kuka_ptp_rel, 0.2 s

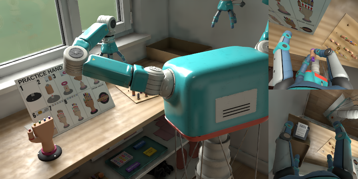R joints 130 78 -93 92 -57 105 131, 438 -324 328, 0 0 -100, 0 100 0, 126, tips 0 -73 123, 72 0 123, 0 72 123, -72 0 123. L joints 95 90 -61 114 -66 103 44, 391 354 231, 1 0 -100, 100 -10 1, 10, tips 0 11 122, 75 0 122, 0 -12 122, -76 0 122. Torso joints 299. Base. Camera -935 692 797, 84 -28 -46, -35 -93 -7

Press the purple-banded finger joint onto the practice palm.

R: PTP_REL {A1 0.02, A2 0.02, A3 0.01, A4 0.05, A5 0.01, A6 0.01, A7 0.04}
L: PTP_REL {A1 -2.20, A2 9.45, A3 1.31, A4 4.04, A5 2.22, A6 -0.60, A7 -3.93}
L: GRIP(0.0)
